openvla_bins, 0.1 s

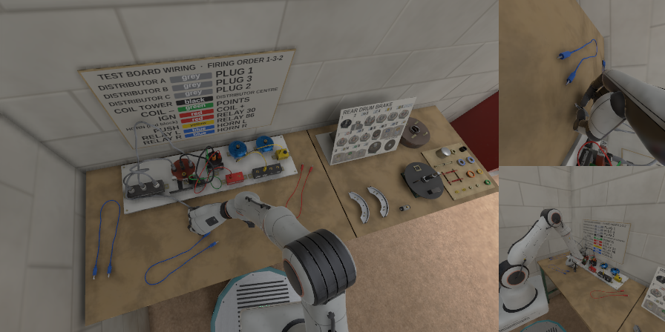R -222 207 964, -50 -12 85, -71 62 -33, 0, tips 25 51 154, 26 81 157, 9 64 89, -14 61 79, -31 59 72. Base. Camera 989, 11 -43 -89

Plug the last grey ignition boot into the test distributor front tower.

119 137 123 125 132 141 0 128 129 128 128 127 128 128 128 128 128 128 128 128 128 128 128 128 128
